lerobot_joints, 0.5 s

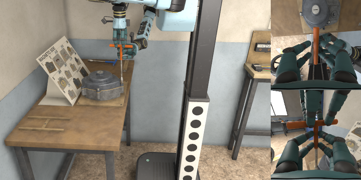R joints 25 60 -93 118 47 33 73, 295 -13 1100, 40 92 3, 92 -40 -1, 7, tips 19 -11 130, 19 12 131, -19 12 131, -19 -11 131. L joints 98 17 -103 121 -88 77 8, 301 -7 1155, -1 0 -100, -8 -100 1, 23, tips 19 20 131, 19 -20 131, -19 -20 131, -19 20 131. Torso joints 923. Base. Camera 155 1162 1520, 5 -88 -47, -100 -6 0
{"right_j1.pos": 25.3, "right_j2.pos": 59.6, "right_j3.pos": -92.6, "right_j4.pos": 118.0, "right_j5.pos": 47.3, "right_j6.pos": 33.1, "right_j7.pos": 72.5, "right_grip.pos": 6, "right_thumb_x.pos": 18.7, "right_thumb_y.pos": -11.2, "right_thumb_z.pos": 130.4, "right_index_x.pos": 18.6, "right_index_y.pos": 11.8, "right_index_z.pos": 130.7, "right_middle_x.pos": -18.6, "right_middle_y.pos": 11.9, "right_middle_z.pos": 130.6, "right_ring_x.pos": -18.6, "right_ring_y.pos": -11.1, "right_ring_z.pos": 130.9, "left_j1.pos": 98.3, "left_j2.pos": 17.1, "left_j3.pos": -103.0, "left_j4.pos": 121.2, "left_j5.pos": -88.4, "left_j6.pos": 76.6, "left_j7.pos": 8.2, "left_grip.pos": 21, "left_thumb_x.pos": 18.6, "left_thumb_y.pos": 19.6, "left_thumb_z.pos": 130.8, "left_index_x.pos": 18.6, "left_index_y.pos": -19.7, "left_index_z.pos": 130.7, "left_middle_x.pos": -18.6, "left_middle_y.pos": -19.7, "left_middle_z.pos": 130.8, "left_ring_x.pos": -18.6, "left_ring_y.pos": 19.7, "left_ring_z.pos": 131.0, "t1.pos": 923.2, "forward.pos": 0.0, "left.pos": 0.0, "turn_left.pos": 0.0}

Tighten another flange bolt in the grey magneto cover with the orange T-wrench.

{"right_j1.pos": 25.3, "right_j2.pos": 59.6, "right_j3.pos": -92.6, "right_j4.pos": 118.0, "right_j5.pos": 47.3, "right_j6.pos": 33.0, "right_j7.pos": 72.5, "right_grip.pos": 0, "right_thumb_x.pos": 18.6, "right_thumb_y.pos": 1.0, "right_thumb_z.pos": 125.2, "right_index_x.pos": 18.6, "right_index_y.pos": -9.4, "right_index_z.pos": 119.2, "right_middle_x.pos": -18.6, "right_middle_y.pos": -10.0, "right_middle_z.pos": 118.6, "right_ring_x.pos": -18.6, "right_ring_y.pos": 10.3, "right_ring_z.pos": 119.5, "left_j1.pos": 98.0, "left_j2.pos": 17.0, "left_j3.pos": -103.5, "left_j4.pos": 121.2, "left_j5.pos": -89.2, "left_j6.pos": 76.1, "left_j7.pos": 8.4, "left_grip.pos": 13, "left_thumb_x.pos": 18.5, "left_thumb_y.pos": 15.6, "left_thumb_z.pos": 130.8, "left_index_x.pos": 18.6, "left_index_y.pos": -15.7, "left_index_z.pos": 130.7, "left_middle_x.pos": -18.6, "left_middle_y.pos": -15.7, "left_middle_z.pos": 130.8, "left_ring_x.pos": -18.6, "left_ring_y.pos": 14.7, "left_ring_z.pos": 131.0, "t1.pos": 923.2, "forward.pos": 0.1, "left.pos": 0.0, "turn_left.pos": 0.0}
